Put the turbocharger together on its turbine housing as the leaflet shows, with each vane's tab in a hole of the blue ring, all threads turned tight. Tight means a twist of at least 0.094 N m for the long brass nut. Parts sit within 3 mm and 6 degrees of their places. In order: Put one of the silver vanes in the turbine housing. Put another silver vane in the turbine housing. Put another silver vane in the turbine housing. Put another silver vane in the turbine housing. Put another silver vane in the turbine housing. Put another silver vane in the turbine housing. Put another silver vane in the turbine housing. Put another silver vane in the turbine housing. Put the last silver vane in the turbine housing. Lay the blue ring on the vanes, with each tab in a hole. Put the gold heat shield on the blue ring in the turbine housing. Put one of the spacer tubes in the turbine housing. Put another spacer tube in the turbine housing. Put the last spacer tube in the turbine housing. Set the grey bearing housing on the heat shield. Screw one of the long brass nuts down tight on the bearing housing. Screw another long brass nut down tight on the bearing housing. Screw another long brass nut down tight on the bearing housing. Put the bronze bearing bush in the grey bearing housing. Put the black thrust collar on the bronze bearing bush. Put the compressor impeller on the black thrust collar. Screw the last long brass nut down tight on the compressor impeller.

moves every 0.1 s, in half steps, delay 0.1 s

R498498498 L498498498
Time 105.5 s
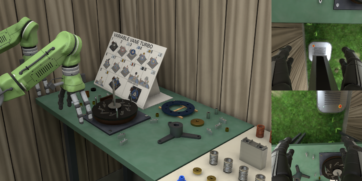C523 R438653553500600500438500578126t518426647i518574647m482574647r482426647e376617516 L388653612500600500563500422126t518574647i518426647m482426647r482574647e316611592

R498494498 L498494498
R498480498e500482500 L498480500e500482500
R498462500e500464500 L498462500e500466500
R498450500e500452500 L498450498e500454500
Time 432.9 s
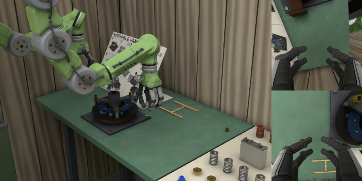C523 R508668594500600500440500580021t518481646i518518647m482518646r482481646e445620550 L427658673500600499409500459053t518534647i518466647m482466646r482534647e371608621

hold
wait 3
L500498498
hold
hold
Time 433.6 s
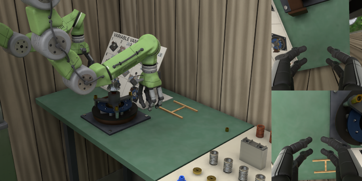C523 R508668594500600500440500580021t518481646i518518647m482518646r482481646e445620550 L427658673500600500409500459053t518534647i518466647m482466646r482534647e371608621

hold
B503498500
B510491500
B520481500
B531471500
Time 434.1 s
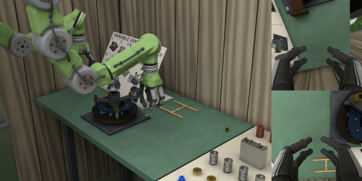C523 R511667594501600500440500580021t518481646i518518647m482518646r482481646e451620550 L431658673501600500409500459053t518534647i518466647m482466646r482534647e377608621

B539463500
L514502497 B543459500
B543459500
B540462499
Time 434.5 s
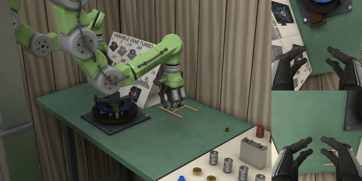C523 R537669592500600500440500580021t518481646i518518647m482518646r482481646e474620548 L457658670499600500409499459053t518534647i518466647m482466646r482534647e400608619

B533469500
B524478500
B512489500
hold
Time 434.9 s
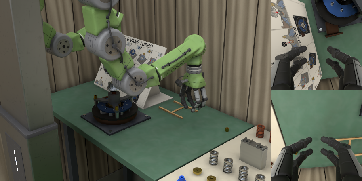C523 R552668590500600500440499580021t518481646i518518647m482518646r482481646e488620547 L471658669499600500409499459053t518534647i518466647m482466646r482534647e414608617

hold
hold
hold
hold
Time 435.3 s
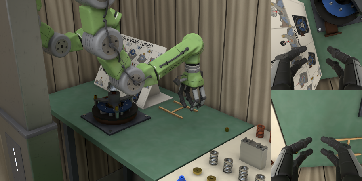C523 R549667590501600500440500580021t518481646i518518647m482518646r482481646e488620547 L469658669500600500409500459053t518534647i518466647m482466646r482534647e414608618

hold
hold
hold
hold
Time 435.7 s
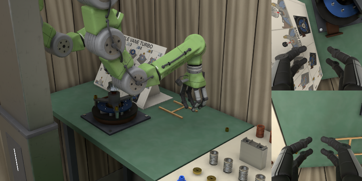C523 R551668590500600500440500580021t518481646i518518647m482518646r482481646e488620547 L470658669500600500409500459053t518534647i518466647m482466646r482534647e414608618

hold
hold
hold
hold
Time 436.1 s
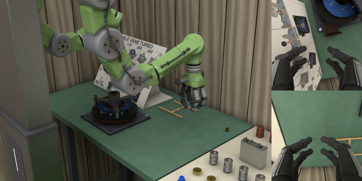C523 R550668590500600500440500580021t518481646i518518647m482518646r482481646e488620547 L470658669500600500409500459053t518534647i518466647m482466646r482534647e414608618

hold
hold
R506496496500480500500
R514498495500458500500
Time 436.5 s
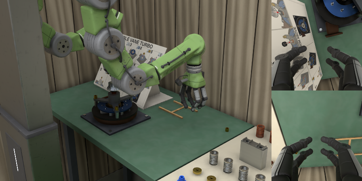C523 R551668590500600500437500577021t518481646i518518647m482518646r482481646e488620547 L470658669500600500409500459053t518534647i518466647m482466646r482534647e414608618

R525504492500436500500
R531510489500420500500
R537512489500410498500
R537510489500406498500
